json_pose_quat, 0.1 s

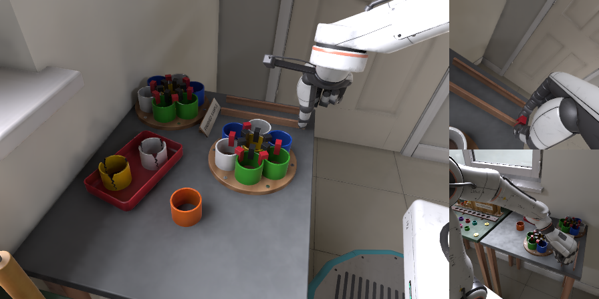R 466 -195 35, 0 -6 -100, 10 -99 6, 0, tips 22 51 176, 23 81 177, 9 62 94, -14 58 84, -30 58 76. Base. Camera 432 476 493, 25 -70 -67, -93 -37 5
{"arm": {"position": [0.466, -0.195, 0.035], "rotation": [0.031, 0.998, 0.050, 0.001], "gripper": 0.000, "thumb": [0.022, 0.051, 0.176], "index": [0.023, 0.081, 0.177], "middle": [0.009, 0.062, 0.094], "ring": [-0.014, 0.058, 0.084], "little": [-0.030, 0.058, 0.076]}, "base": [0.000, 0.000, 0.000]}

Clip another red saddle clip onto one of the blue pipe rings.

{"arm": {"position": [0.466, -0.195, 0.065], "rotation": [0.031, 0.996, 0.089, 0.002], "thumb": [0.024, 0.070, 0.169], "index": [0.027, 0.062, 0.170], "middle": [0.009, 0.062, 0.090], "ring": [-0.015, 0.059, 0.081], "little": [-0.030, 0.059, 0.073]}}
